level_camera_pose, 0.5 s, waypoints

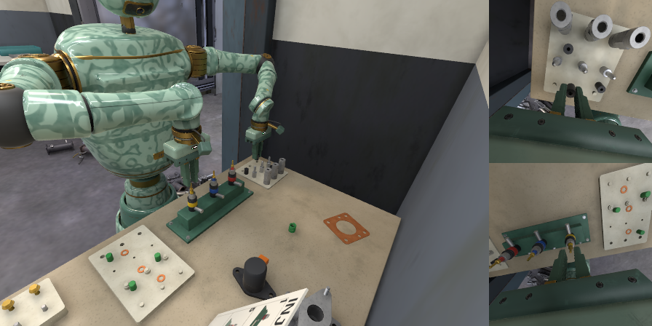R -124 380 522, 0 100 0, -63 0 -78, 15. L 77 480 849, 0 100 0, -63 1 -78, 16. Base. Camera 543, 3 52 85, 100 -6 0
R469595381500600500437500422015 L519620462500600500437501422016 B500500500

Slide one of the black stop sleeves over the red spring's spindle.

R449584353500600500437500422045 L502593427500600500437500422000
